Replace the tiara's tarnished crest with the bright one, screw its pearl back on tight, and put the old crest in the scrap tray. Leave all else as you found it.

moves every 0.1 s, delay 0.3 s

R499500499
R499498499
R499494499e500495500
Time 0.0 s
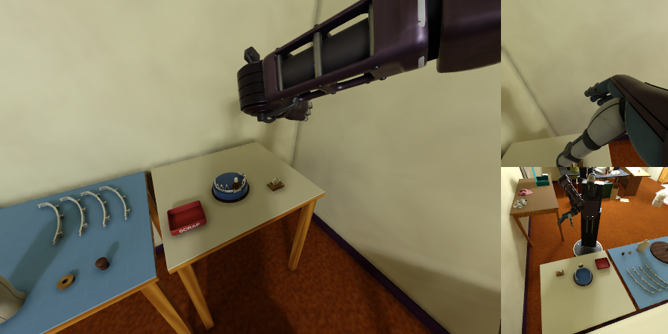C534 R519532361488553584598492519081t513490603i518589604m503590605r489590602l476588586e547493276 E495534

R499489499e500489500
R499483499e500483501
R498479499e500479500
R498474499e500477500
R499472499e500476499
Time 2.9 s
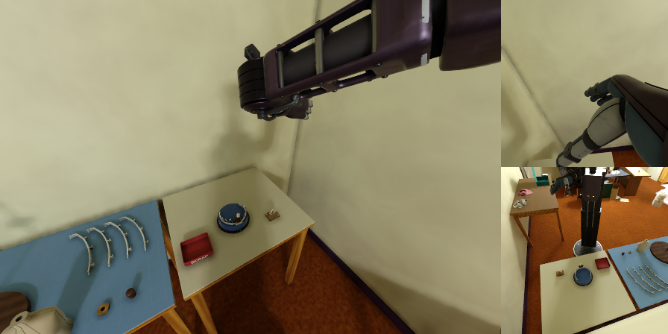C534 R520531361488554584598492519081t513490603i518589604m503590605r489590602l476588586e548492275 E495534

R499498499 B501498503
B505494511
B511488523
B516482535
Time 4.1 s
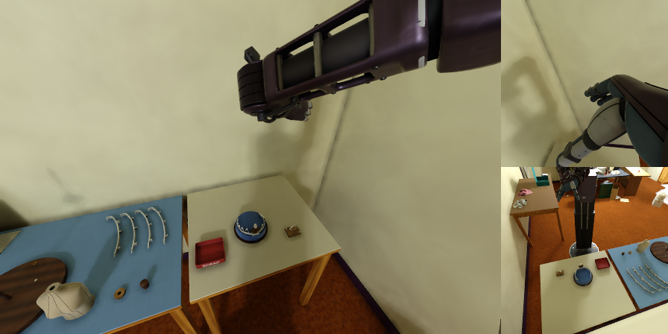C534 R519532361488553584598492519081t513490603i518589604m503590605r489590602l476588586e548493276 E495534

B538461579
B535463574
B533465569
B530468562
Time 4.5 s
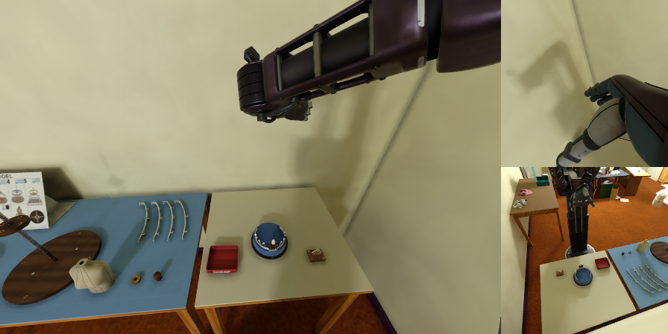C534 R519532361488554584598492519081t513490603i518589604m503590605r489590602l476588586e547493276 E495534

B526473555
B520478545
B516482534
B511488523
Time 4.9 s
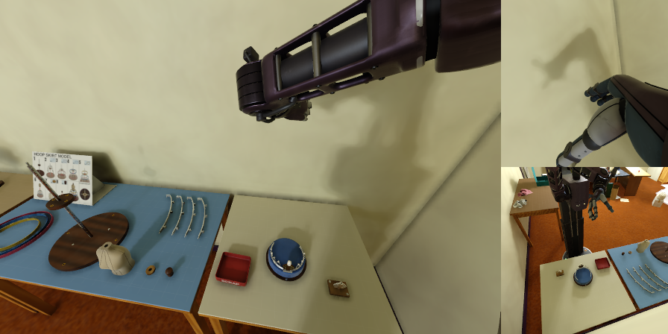C534 R519532361488554584598492519081t513490603i518589604m503590605r489590602l476588586e547493278 E495534

B505494511
hold
hold
hold
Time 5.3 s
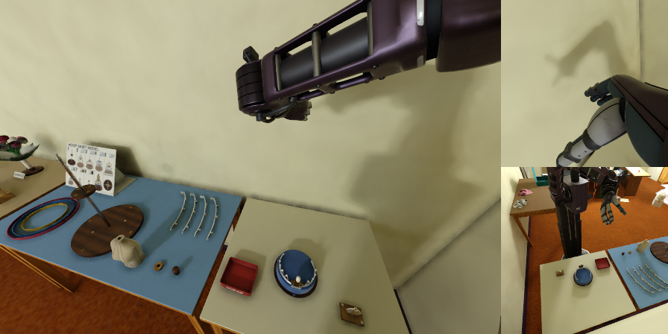C534 R519532361488554583598492519081t513490603i518589604m503590605r489590602l476588586e547492275 E495534

hold
hold
hold
hold
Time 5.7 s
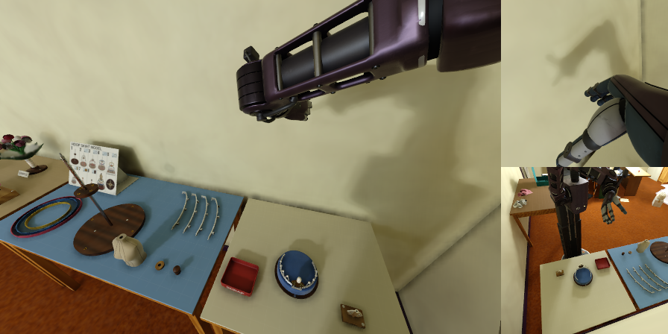C534 R519532361488553584598492519081t513490603i518589604m503590605r489590602l476588586e548493276 E495534

hold
E499504
E495524
E488552
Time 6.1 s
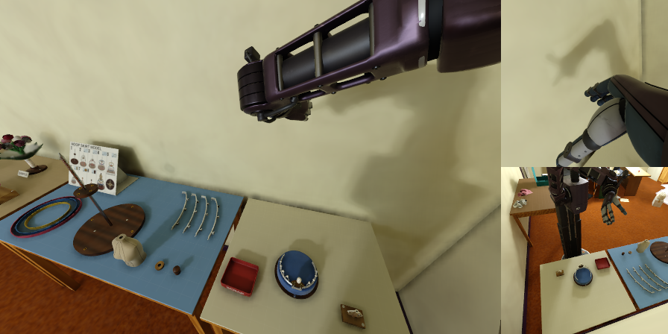C534 R519532361488554584598492519081t513490603i518589604m503590605r489590602l476588586e547493275 E495534

E483576
E482580
E487561
hold
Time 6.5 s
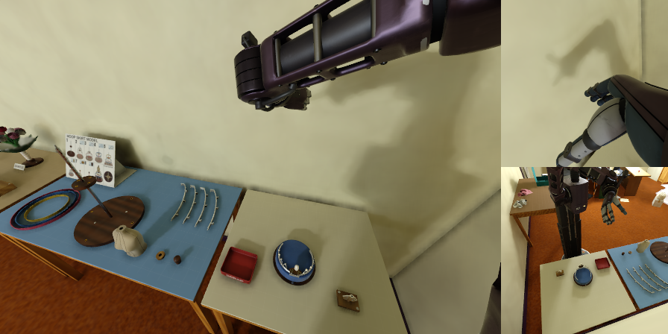C537 R518531362487554583598492520081t513490603i518589604m503590605r489590602l476588586e547492276 E494537

hold
hold
hold
hold
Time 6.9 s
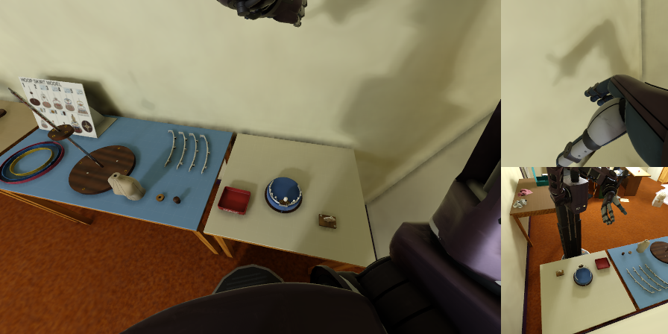C555 R509524366481554582596492527081t513490603i518589604m503590605r489590602l476588586e543485283 E490555

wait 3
Ri501500500r500489501l500497502
Rm501500500r500467495l501480506
Ri502500500m502500500r501448474l505453495
Rr502455458l506448471
Rr502477459l504466461
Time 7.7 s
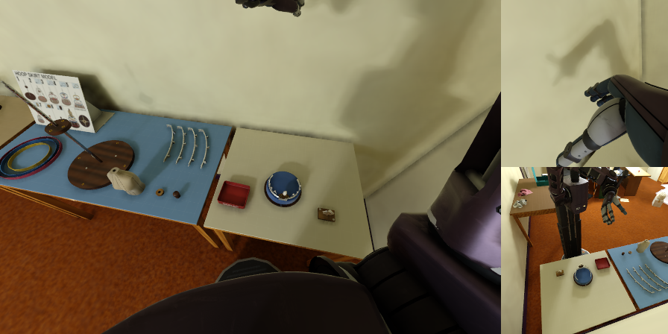C556 R508524367481554582596492528081t513490603i518589604m503590605r489584603l476586587e543485284 E490556

Rr500495476l501490468
Rr500500492l500500486
Rr500500498
R498502499500500501500r501500499l501500498
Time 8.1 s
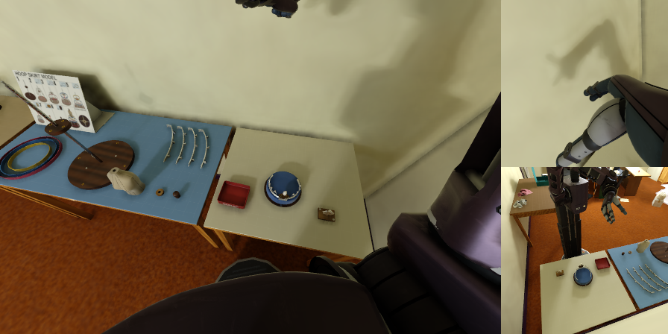C556 R508524367481554582596492528081t513490603i520589604m505590605r491534561l482532559e543485284 E490556

R496508499498500505500
R493520498494500511500r500500499e502503505
R490533497490500518500e503505507
R485545494487501526500e505507509
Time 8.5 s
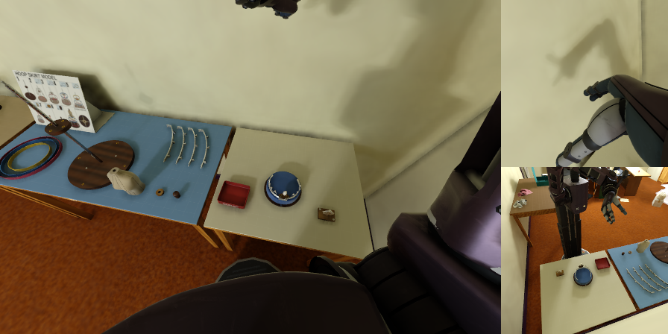C556 R508525367480553582596493528081t513489603i520589604m505590605r492534556l482532550e543485284 E490556

R480555489483503534500e508511513
R476561483479508541500e509513516
R471565477474513548500e511516518
R467564471470521553500e512518520
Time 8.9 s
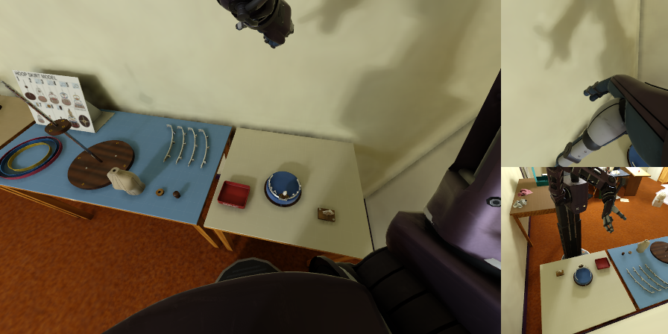C556 R503539365466557575594523526081t513489603i520589604m505590605r492534555l482533550e544487287 E490556

R463560465466529557500e514522521
R462551463461537559500e515525522
R463541465457545560500e517527521
R466532471452553559500e518530521
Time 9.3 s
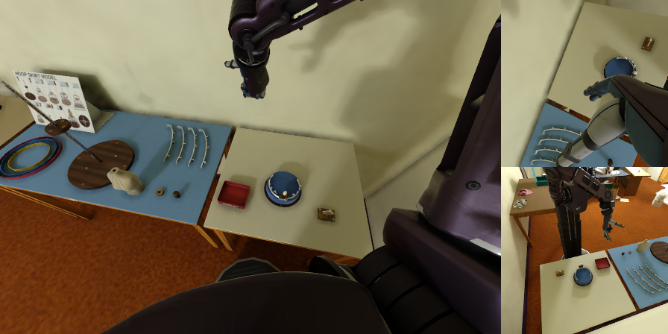C556 R493560357446552566568574497081t513489603i520589604m505590605r492534555l482533550e548492293 E490556

R473525481449560556500
R482521491445566553500
R494521502444570550500
R508525511445572546500e521537515
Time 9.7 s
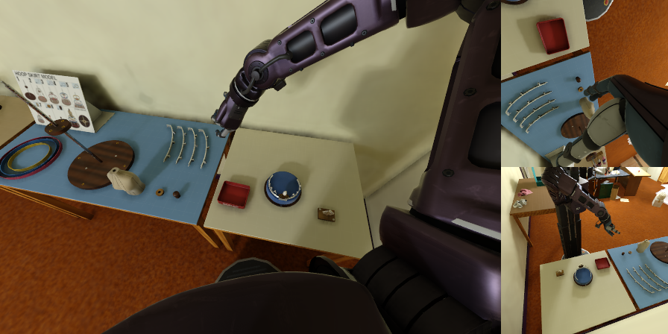C556 R478579344450548573467567433081t513489603i520589604m505590605r492534555l482533550e553502301 E490556

R523532516447575541500e519536512
R536539515452574536500e518534509
R548545510457574530500e517533507
R558549503463572523500e517530504
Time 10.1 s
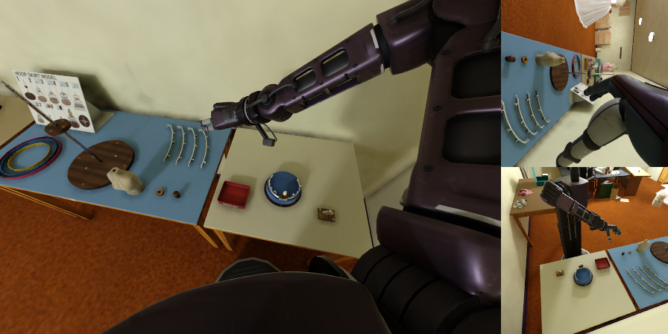C556 R479589345477577560403482486081t513489603i520589604m505590605r492534555l482533550e560515308 E490556

R563550494469568517500e514528503
R565548484474564511500e513526501
R563543476479559505500e510523501
R557535471484550500500e508519500
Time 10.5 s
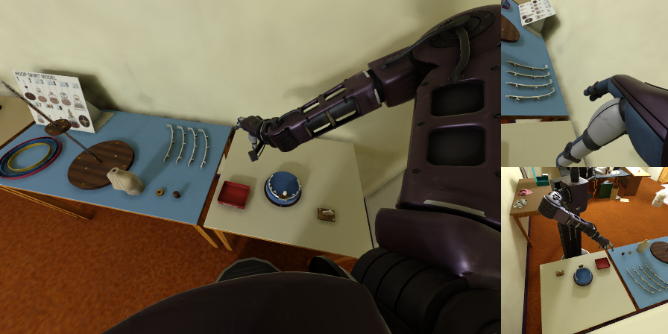C556 R498607348487596526452471583081t513489603i520589604m505590605r492534555l482533550e567527310 E490556

R550527470488542497500
R542520471491534495500
R533514475493526495500
R522509482495518495500
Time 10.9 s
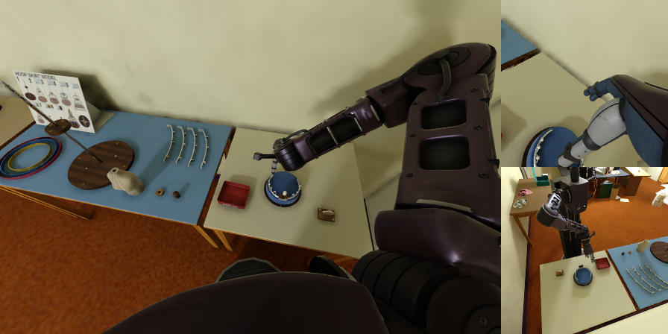C556 R520622340491599509518493598081t513489603i520589604m505590605r492534555l482533550e571537311 E490556

R511504490497510497500
R504501495
hold
hold
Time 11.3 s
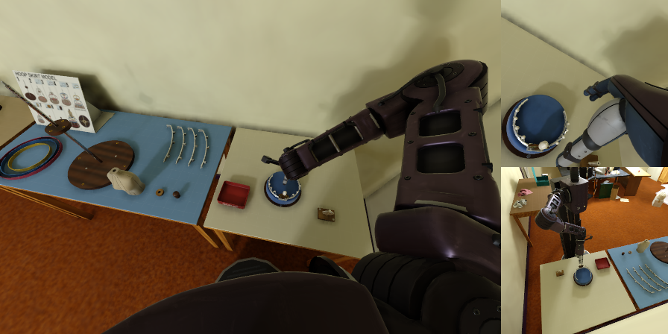C556 R534628330498600501553500585081t513489603i520589604m505590605r492534555l482533550e574542310 E490556

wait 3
R498499499
R497499499e495496502
Re498498501
hold
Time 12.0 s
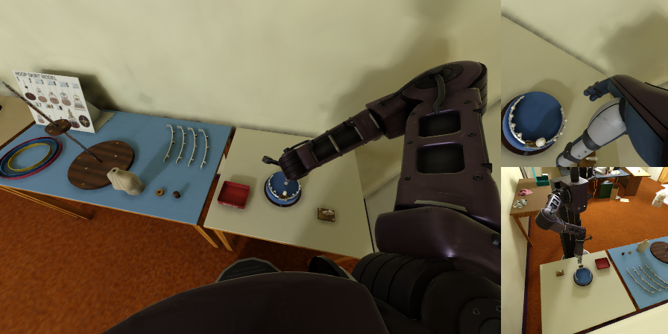C556 R535628329500600500556500583081t513489603i520589604m505590605r492534555l482533550e574542310 E490556

hold
R500503499500502500500t500502501i500498501m500498500
R500508499500504500500t500512501i500485501m500488500e492503504
R499517499500508500500i500486501e486508508
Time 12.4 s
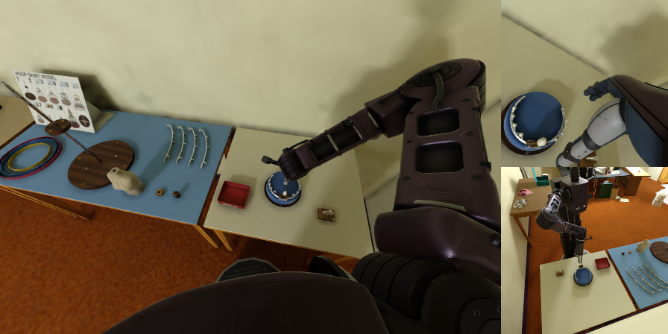C556 R535628329500600500556500583081t513489603i520589604m505590605r492534555l482533550e574542310 E490556

R499524499501512499500t500513500i500489500m500488500e481513511
R499528499501514499500t500511500i500491499m500488500e482520510
R499527499501514500500t500513500i500489500m500488500e484520508
R499521499500511500500t500513500i500489500m500488500
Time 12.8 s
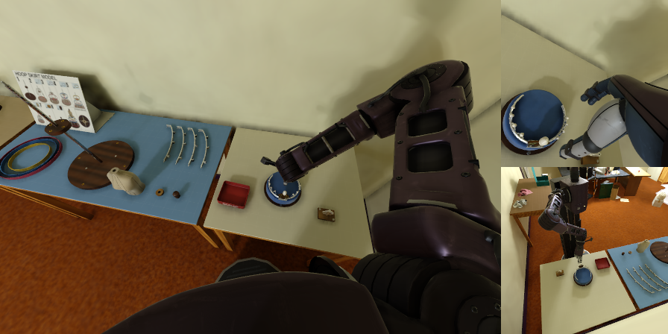C556 R535633329500600500562500579065t513500605i520575606m505579605r492534555l482533550e571543312 E490556

R500513499500507500500t500505500i500499500m500499500
R500506499t501517497i499493499m500493498r500500498l500500499
R499502498500501500500t500503500i500496500m500496500r501500500l500501500
Rr500500501l500500501
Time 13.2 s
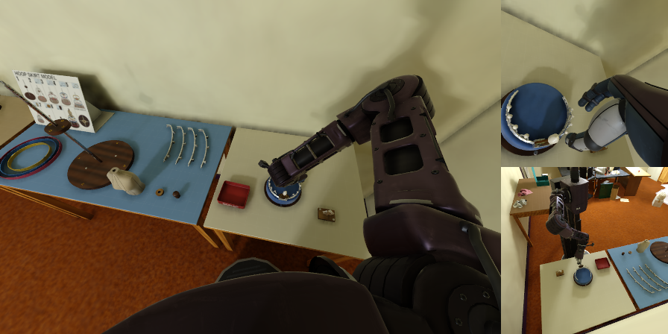C556 R535641329500600500573500568041t513512605i520565605m505567605r492534555l482533550e564550315 E490556

Rt500505500i500496500m500497500r500500501l500500501
Rt500498500i501500500m500499500
R499502499t500498500i500501500
R499506498
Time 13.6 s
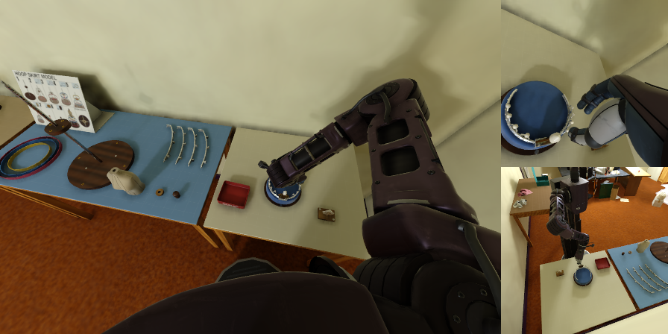C556 R535643329500600500575500566029t513520604i520560605m505561605r492534556l482533550e564552315 E490556

R497515496i500501500
R496524493
R495530492e488523502
R496530493e488523501
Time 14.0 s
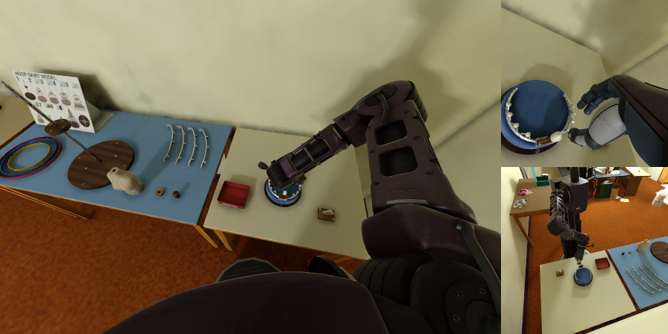C556 R535644328500600500575500566029t513519604i520560605m505561605r492534556l482533550e563553315 E490556

R498525496
R499519498
R499512498e502512497
R499505499
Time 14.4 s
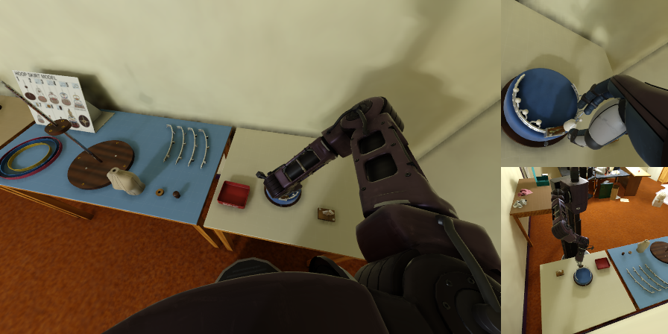C556 R533656326500600500575500566030t513518604i520561605m505561605r492534556l482533550e559561316 E490556

hold
hold
hold
Rt500504500i500495500m500495500
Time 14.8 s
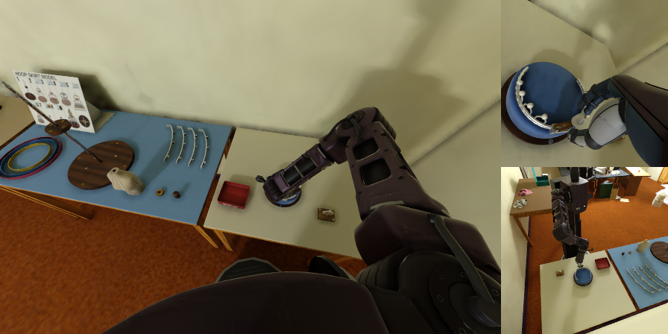C556 R533660326500600500575500566030t513518604i520561605m505561605r492534556l482533550e559567315 E490556

hold
Rt500504500i500495500
Rt500504500i500495500m500495500
Ri500495500m500495500
Rt500503500i500495500
Rt500503500i500495500m500495500
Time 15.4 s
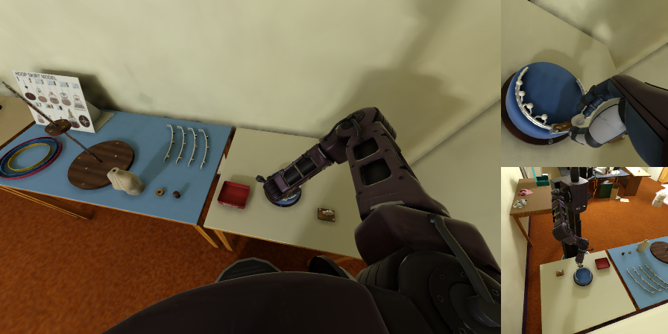C556 R533660326500600500575500566022t513522604i520556605m505556605r492534556l482533550e559567315 E490556

Rt500504500i500495500m500495500
Ri500495500m500495500
Rm500500499
Rt500505499i499497499m500497499r500500499l500500499
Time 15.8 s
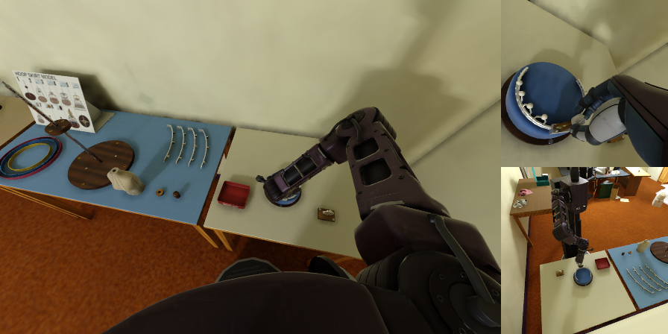C556 R533660326500600500575500566014t513525604i520551605m505551605r492534556l482533550e559567315 E490556

Rt501511496i499495497m500495497r500500498l500500498
Rt501510497i499496498r500500497l501500498
Rt501511497i499494498m500493498l501500498
R499499499500497500500t500510497r500500498l501501498
R500499498500492500500r500500498e511503496
R500500498500485501500m499494497r500500498l500500498e519506492
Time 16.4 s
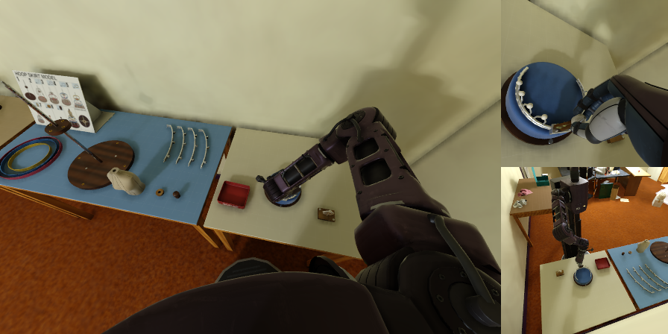C556 R533660326500600500575500566008t513528604i520548605m505549605r492534553l482533549e559567315 E490556

R500500498500479501500e525507489
R499500499500473500500t501512496i498493497m499493496r500500498l500500498e529507486
R499500498500469500500t501513495r500500498e532507483
R499499499500463500500t501514495i498492497m500492496r500500498l500501498e539506477
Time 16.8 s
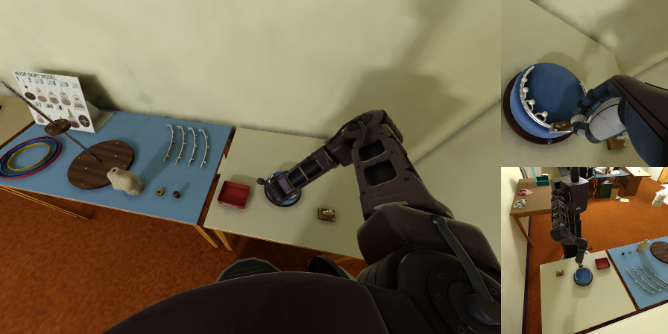C556 R534660326500600500566500575008t513528604i521547606m505548606r492534551l482533546e562567314 E490556

R500500499500458500500r500501498e543505472
R500500499501451500500e546503467
R499499499501446501500l500501499e543500465
R499499500501442501500
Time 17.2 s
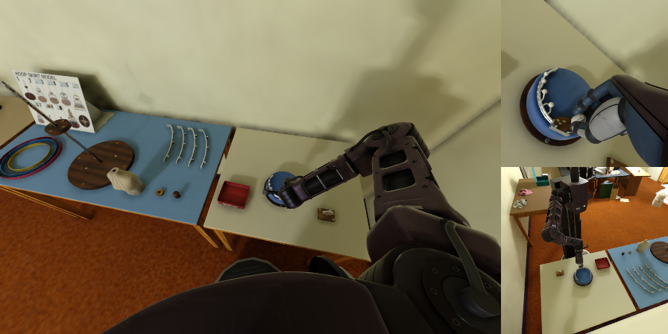C556 R533660326500600499528501596007t514528604i520547605m505548605r492533549l482534544e574570308 E490556

R499499500501440500500r499501499
R499499500501440500500
R499499500500440500500
R499499500500440500500
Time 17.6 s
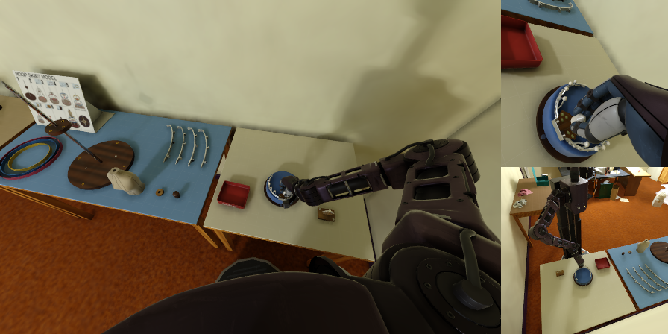C556 R533660326500600500458500591007t514528604i521547605m506548605r492534548l482535543e589569296 E490556

R499499500500440500500
R499499500500440500500e483504514
R499499500500441500500e483516510
R500500500500440499500t499515495m499494497r500501499
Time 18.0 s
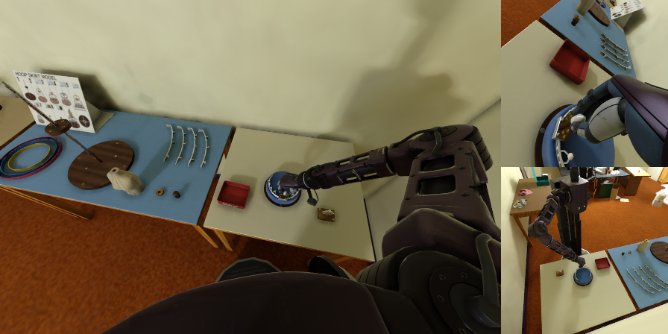C556 R533660326500600500406500533007t514528604i521547605m506548605r491535547l482535543e589563299 E490556

R500499500500440499500
R499499500500441500500e466514518
R498500500500441500500
R498500500500440500500
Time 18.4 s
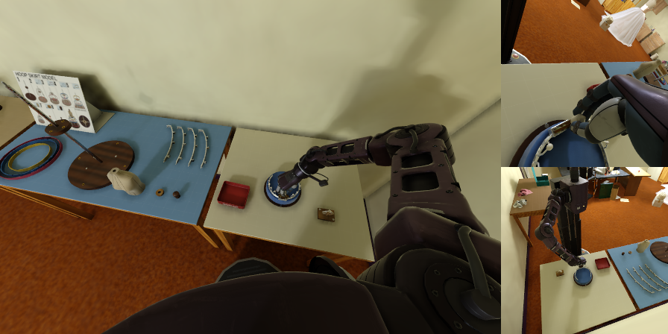C556 R533661326500600500410500456007t514528604i521547605m505548605r491536547l482535543e581567304 E490556

R498499499501440499500
R498499499501440499500
R498500499501440500500e464493514
R498499499500440500500
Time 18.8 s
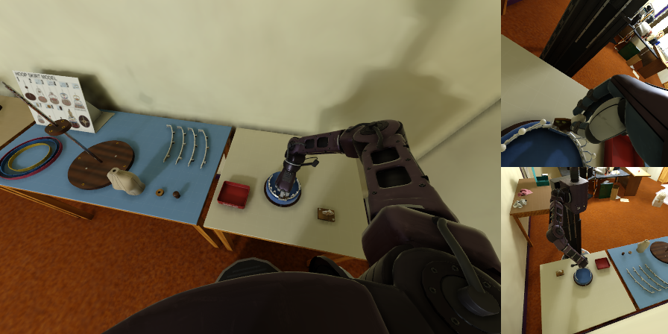C556 R533660326499600500468499405007t513528604i521547605m505548605r491536547l482535543e568570311 E490556

R498499499500439500500
R499499499500440499500
R499499499500440499500
R499500499501440500500
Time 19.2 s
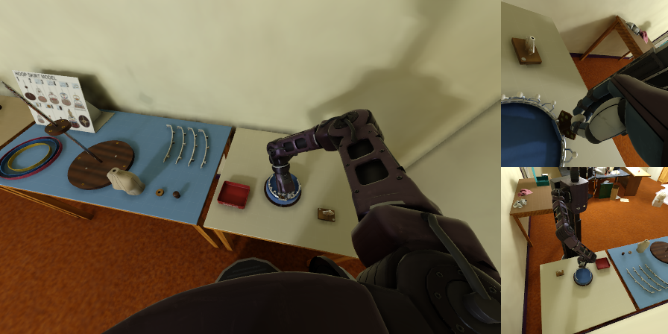C556 R533660325499600500536500407007t513528604i521547605m505548605r491536547l482535543e555568316 E490556

R499499499500441500500
R499499498500446500500
R499500498500453500500e499494501
R499499498500467500500
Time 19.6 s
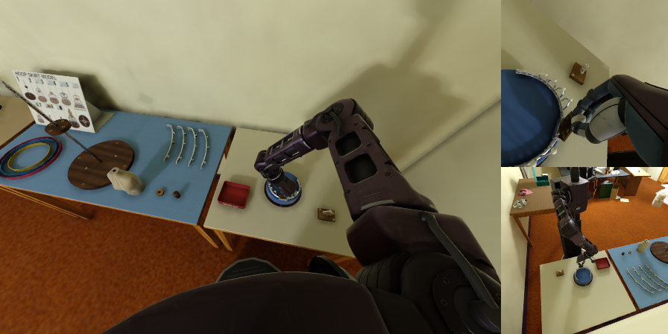C556 R534660326500600500592500461007t513528604i521547605m505548605r491536547l482535543e547564318 E490556

R499499498500484500500e506502499
hold
hold
hold
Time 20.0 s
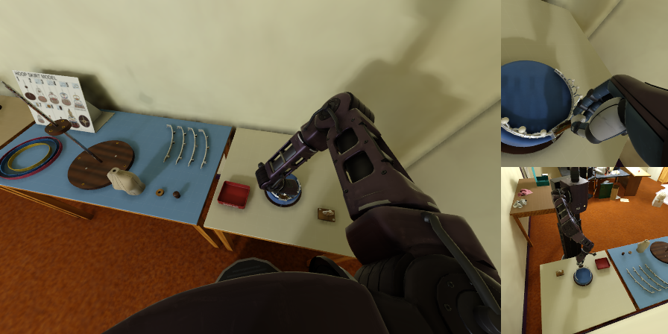C556 R534660326500600500597500523007t513528604i521547605m505548605r491536547l482535543e546561319 E490556

Rt500507498i499496499m500496499
R499500498500503500500t500499500i500499500m500499500
R499500498500510500500t500498500i500502500m500502500
R499500499500518500500t500496500i500504500m500504500
R499500499500530500500t500496500i500504499m500505499
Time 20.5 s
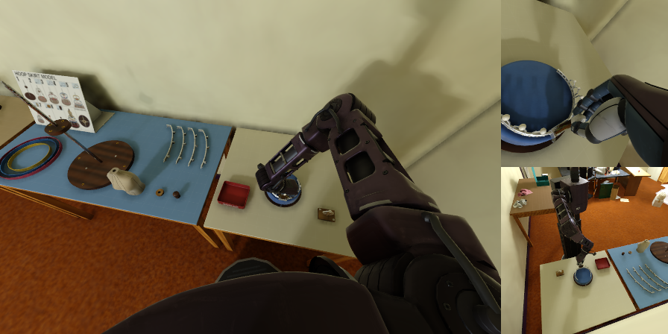C556 R533660325500600500596500527008t513528604i521548606m505548606r491536547l482535543e547561319 E490556

R500499499500540500500
R500499499500550500500t500499500i500505500m500503500r500499501l500500501
R499499500500555500500i499504500l500499503
R499500499500559500500r500500504
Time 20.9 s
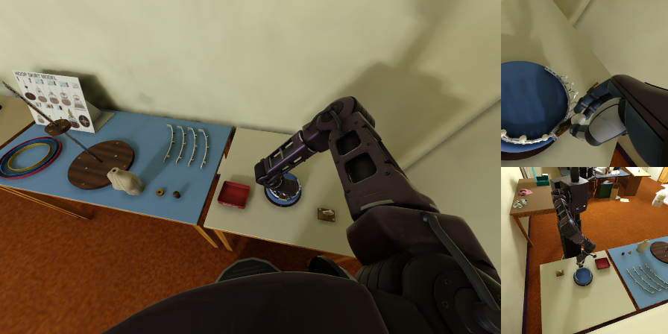C556 R533660325500600500600500498016t513524604i521551605m505553605r491536547l482535543e547563318 E490556

R499500499500559500500t499500500r500499503l501498504
R499500499500559500500r500499506l500500503
R499499500500558500500e520507493
R499499499500558500500l500500501
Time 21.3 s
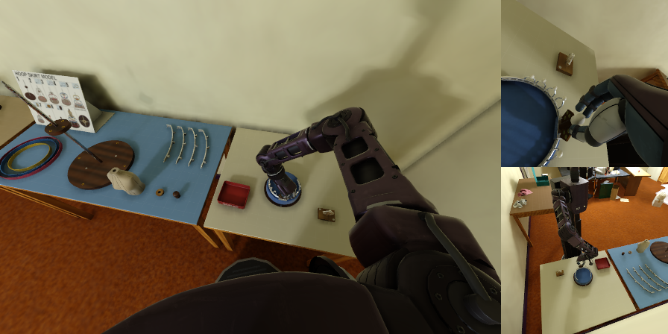C556 R533660325500600500573500431019t513524604i520555605m505555605r491535549l481534546e551568317 E490556

R499499500500559500500r500500502l500500501
R500500499500558500500
R500500499500559500500
R500499499500558501500r500500501l501500501
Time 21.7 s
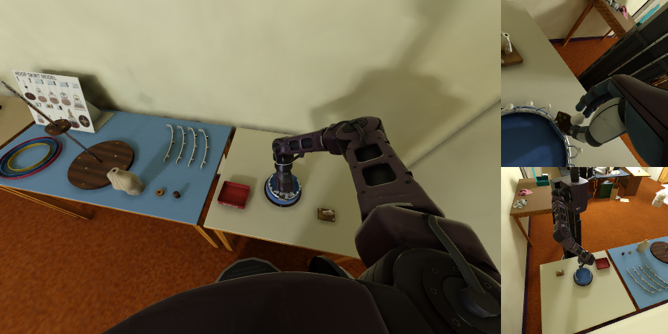C556 R533660326500600500502500400019t512523604i520556605m505555605r491534554l481534548e559571314 E490556

R499499499500558501500
R499499499500559500500e538492478
R499500498500558500500l500499500
R500499498501558500500
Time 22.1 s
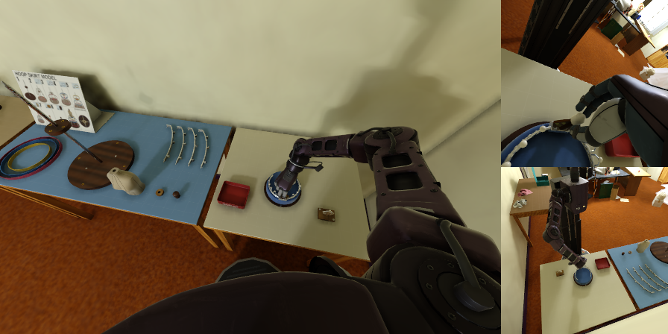C556 R533660326500600500431500428019t512523604i520556605m505555605r492534555l482534549e573572307 E490556

R499499498501558500500l500499500
R498499498500558501500
R497499499500559501500e495477510
R498498500501559501500e494488508
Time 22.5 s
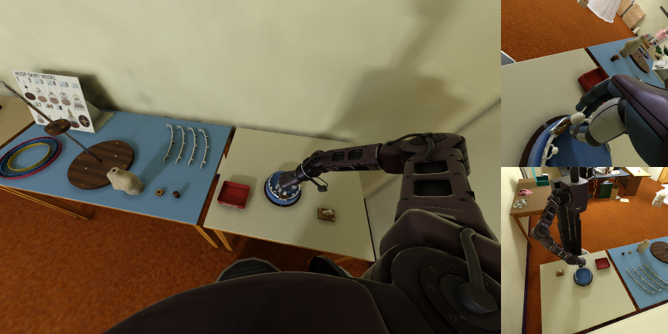C556 R533660326500600500400500498019t512523604i520556605m505555605r492534556l482533550e587568299 E490556

R501499500501559499500e501508497
R501500499500559499500e508527486
R502501498499558499500
R502501499499559499500
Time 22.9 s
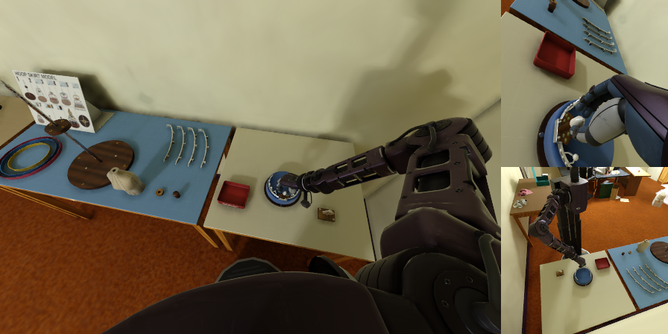C556 R533660326498600500428499570020t512523604i520556605m505555605r492534556l482533550e587561300 E490556

R499500499500558499500
R498499500501550499500
R497500499500542499500e472509518
R498501500500536500500e456485535
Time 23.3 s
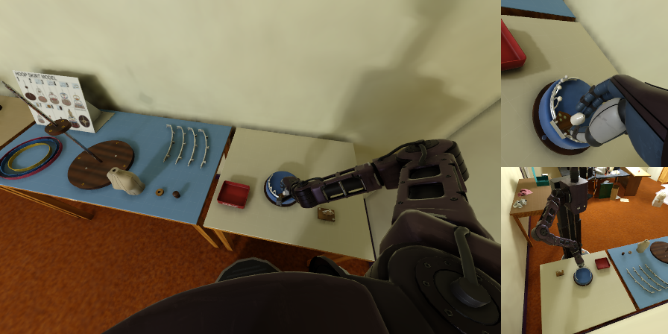C556 R533660326499600499489501599020t512523604i520556605m505555605r492534556l482533550e587571298 E490556

R499499501500535499500e446471542
R500498503501535499500e448472535
R500498502501528499500e465484520
R500498501501515499500
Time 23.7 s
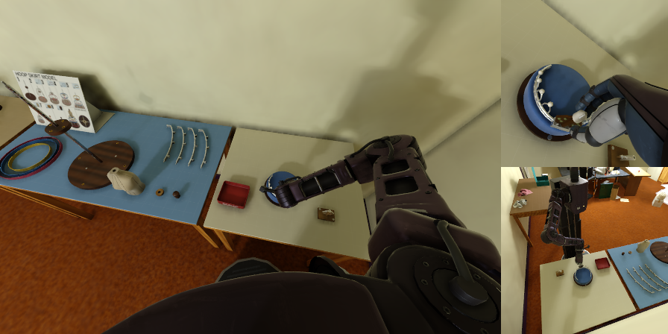C556 R533661325498600499552502585020t512523604i520556605m505555605r492534556l482533550e575575305 E490556

hold
hold
hold
Rt500504500i500495500m500495500
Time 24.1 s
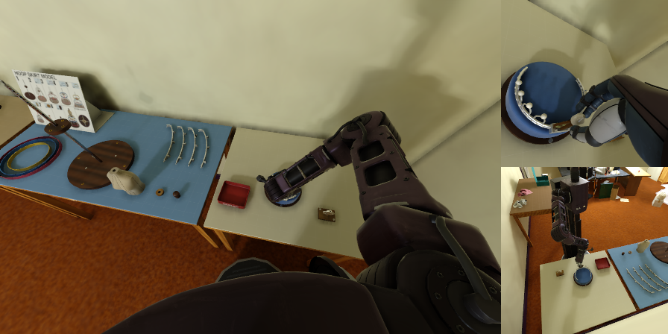C556 R534660325500600500576500565020t512523604i520556605m505555605r492534556l482533550e562568314 E490556

hold
Rt500504500m500495500
Rt500504500i500495500m500495500
Ri500495500m500495500
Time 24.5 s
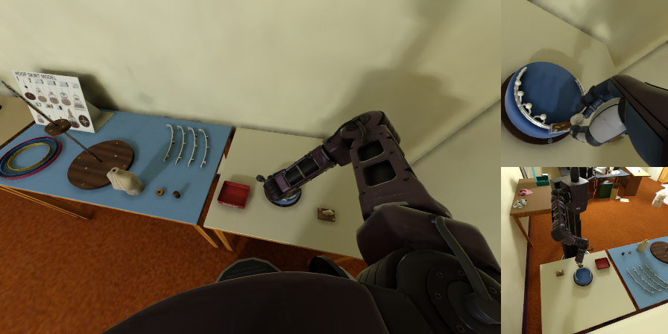C556 R534660325500600500576500565016t512525604i520554605m505553606r492534556l482533550e561568314 E490556

Rt500499500i500495500m500499500
Rt501504499i499499499m500498498
Rt501510497i499497498m500496497r500500498l500500499
Rt501513496i498496498m500494497l501500498
Rt501509497m500496498r500500497
